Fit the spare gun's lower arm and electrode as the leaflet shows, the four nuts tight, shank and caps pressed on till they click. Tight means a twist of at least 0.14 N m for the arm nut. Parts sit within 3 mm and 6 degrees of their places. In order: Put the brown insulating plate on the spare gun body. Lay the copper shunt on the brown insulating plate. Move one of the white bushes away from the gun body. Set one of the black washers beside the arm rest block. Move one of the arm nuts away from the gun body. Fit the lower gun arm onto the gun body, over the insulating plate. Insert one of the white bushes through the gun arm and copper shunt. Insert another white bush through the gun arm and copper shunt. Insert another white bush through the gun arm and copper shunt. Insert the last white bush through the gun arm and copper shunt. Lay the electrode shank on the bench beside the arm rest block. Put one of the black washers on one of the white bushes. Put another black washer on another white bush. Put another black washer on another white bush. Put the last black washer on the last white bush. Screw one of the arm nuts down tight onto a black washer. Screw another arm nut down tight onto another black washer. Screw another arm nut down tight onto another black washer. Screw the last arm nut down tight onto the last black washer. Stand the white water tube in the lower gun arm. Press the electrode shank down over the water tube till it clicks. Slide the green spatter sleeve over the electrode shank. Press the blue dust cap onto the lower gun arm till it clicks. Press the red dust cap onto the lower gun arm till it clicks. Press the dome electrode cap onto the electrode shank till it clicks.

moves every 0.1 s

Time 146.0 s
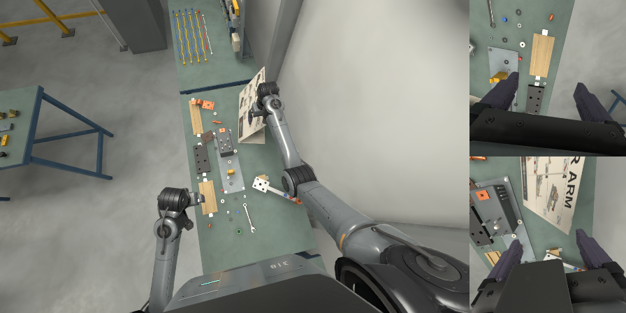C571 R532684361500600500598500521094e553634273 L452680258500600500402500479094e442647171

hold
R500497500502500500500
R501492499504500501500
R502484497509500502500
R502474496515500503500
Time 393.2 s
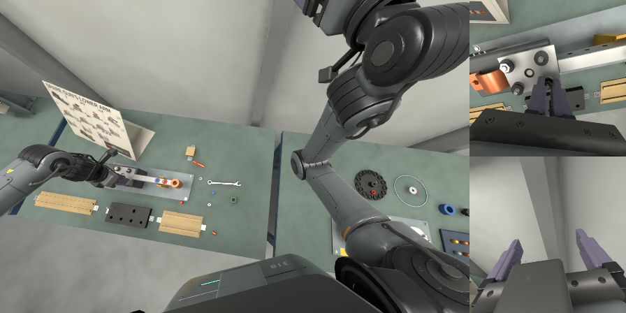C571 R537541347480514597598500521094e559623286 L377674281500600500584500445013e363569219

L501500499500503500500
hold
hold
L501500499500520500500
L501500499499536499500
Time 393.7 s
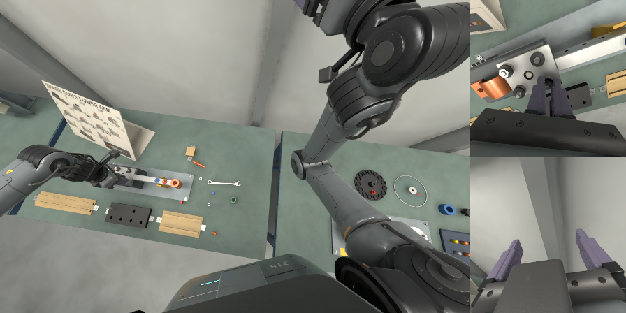C571 R537541347480514597598500521094e559623286 L377674281499600500571501430013e363569219

L501500499499527499500
hold
hold
L502500500500501500500
hold
hold
L501500500500500500500
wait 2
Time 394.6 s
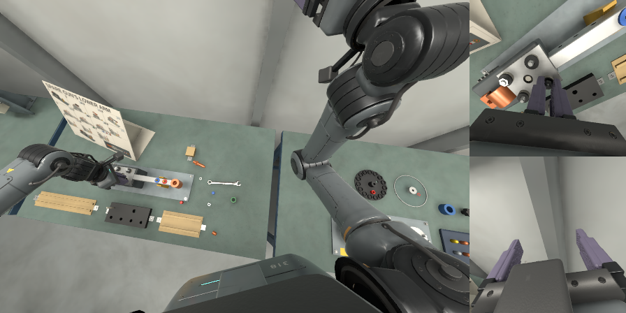C571 R537541347480514597598500521094e559623286 L377674281499600499559500419014e363569219

hold
L500500500
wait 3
L500500500500500500510
L500500500500500500506
hold
hold
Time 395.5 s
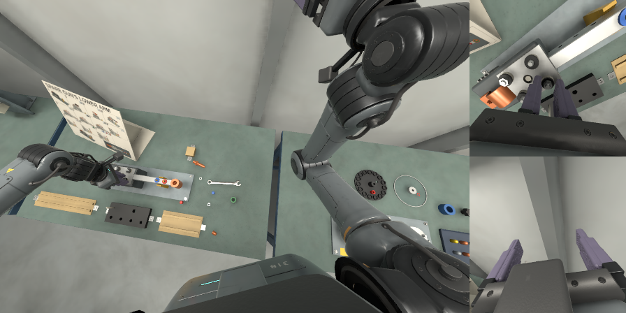C571 R537541347480514597598500521094e559623286 L377674281499600500559500419024e363569219

L501499500
L501493500
L505486500500501499500
L520480501500503499500
L536478503500504500504
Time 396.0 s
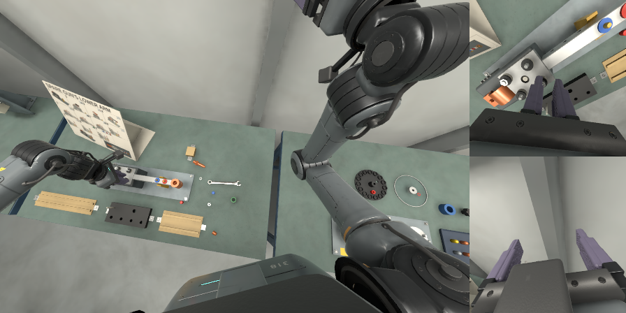C571 R537541347480514597598500521094e559623286 L383667282500600500557500418020e363567218

L547482505500504500500
L551487505500505500500
L553493505500506500500e510496528
L554498505500506500500e513497533
L554502505500505500500e516500536
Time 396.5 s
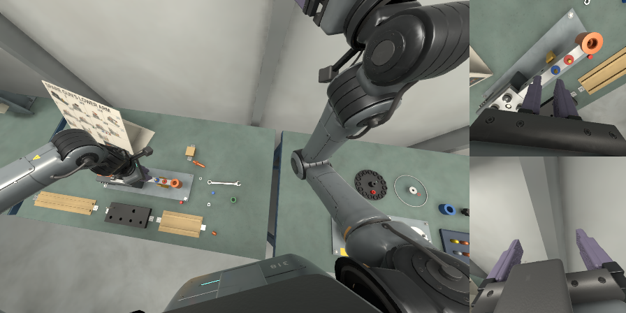C571 R537541347480514597598500521094e559623286 L412662284500600500548501412024e367565231

L553506505500505500500e519502538
L552511505500505499500
L551516505500505499500
L548523504500505500500
L544530504500505500500
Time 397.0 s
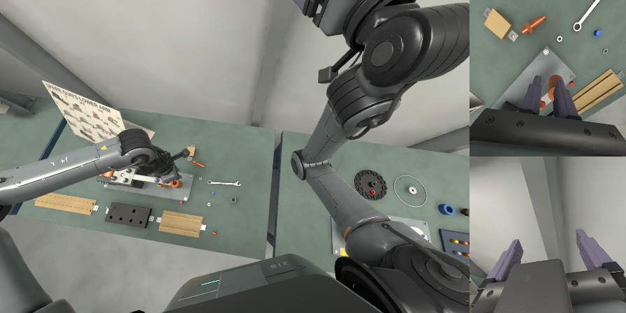C571 R537541347480514597598500520094e559623286 L439671287500600500540500408024e380570252

L537537503500504500500
L528543502500503500500
L519548502
L511547501e517526508
L504536500
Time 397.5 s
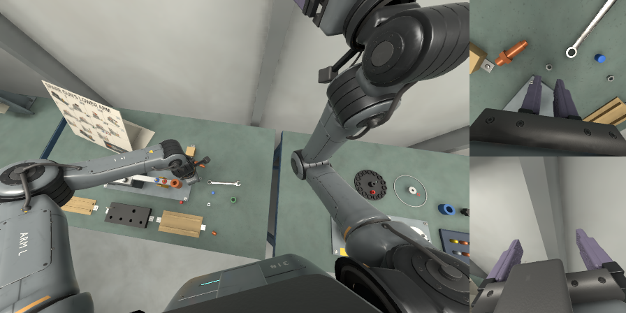C571 R537541347480514597598500521094e559623286 L451695287499600500536500407024e394585263

L500523501
L499510500
L499503500
L499500500
L499500500500501500500
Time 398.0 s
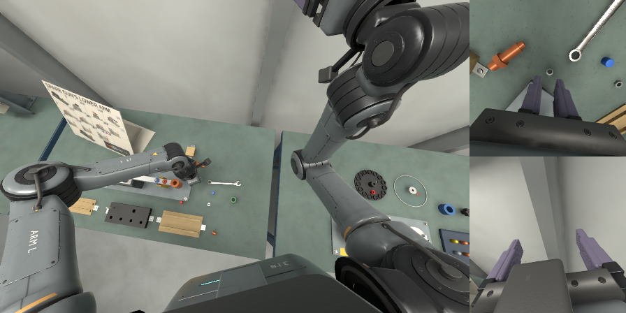C571 R537541347480514597598500521094e559623286 L451700288500600500536500407024e396588263

hold
hold
L504503501500497500500
L507507502500494500500
L508514502500493500500
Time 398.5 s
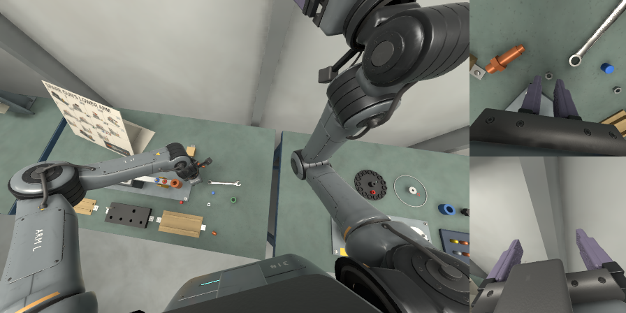C571 R537541347480514597598500521094e559623286 L453702288500600500541500409024e397590263

L506518502500494500500
L504515501
L501509500
L500504500
hold
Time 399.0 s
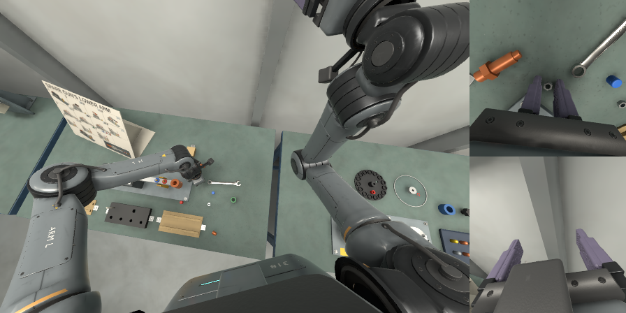C571 R537541347480514597598500521094e559623286 L454708289500600500544500410024e400594264

L500501500500499500500
L500500500500499500476
hold
hold
hold
hold
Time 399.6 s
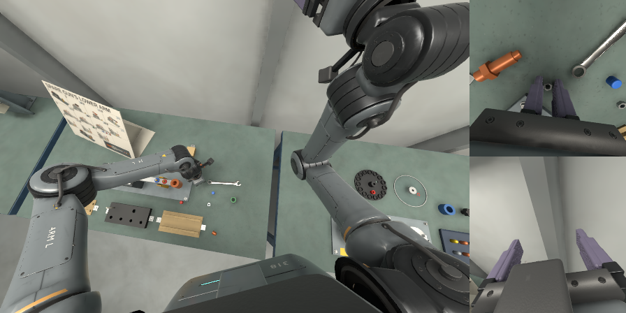C571 R537541347480514597598500521094e559623286 L454708289500600500545500411013e400594264

hold
hold
hold
L500493500
L499484500
L498470500500497500500
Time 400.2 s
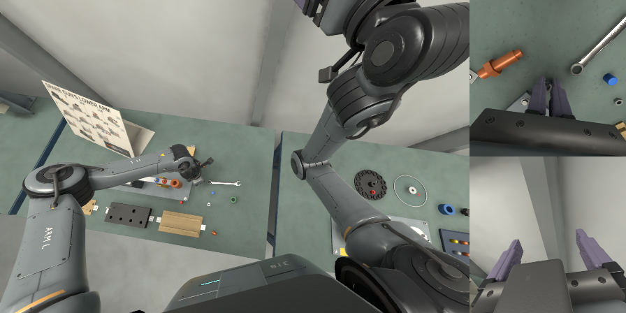C571 R537541347480514597598500521094e559623286 L454704288500600500545500411012e399592264

L496457500500493500500
L491451500500486500500
L486450499500479500500
L481453498499470500500e478475487
L478456498499462500500e478474485
